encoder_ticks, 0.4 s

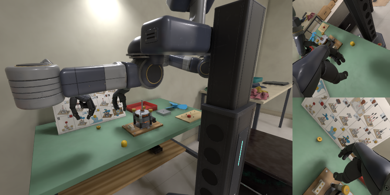R joints -16 100 -102 87 68 -81 93, 392 168 122, -7 -6 -100, 97 23 -8, 47, tips 15 16 125, 24 78 125, 6 78 125, -10 40 66, -21 39 59. L joints 88 89 -86 89 125 -104 -104, 320 386 152, 1 0 -100, 35 94 0, 26, tips 15 -26 124, 24 -68 125, 6 -68 125, -10 -40 66, -22 -39 59. Torso joints 527. Base. Camera -312 503 388, 78 -58 -26, -60 -80 -2
1868,3181,887,3033,2816,1129,3101,47,15,16,125,24,78,125,6,78,125,-10,40,66,-21,39,59,3047,3063,1067,3062,3468,863,868,26,15,-26,124,24,-68,125,6,-68,125,-10,-40,66,-22,-39,59,527,0,0,2048

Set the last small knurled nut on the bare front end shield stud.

1831,3116,857,2903,2764,1310,2898,48,15,16,125,24,78,125,6,78,125,-10,40,66,-21,39,59,3047,3063,1066,3062,3468,864,868,27,16,-26,124,24,-68,125,6,-68,125,-10,-40,66,-22,-39,59,527,0,0,2048
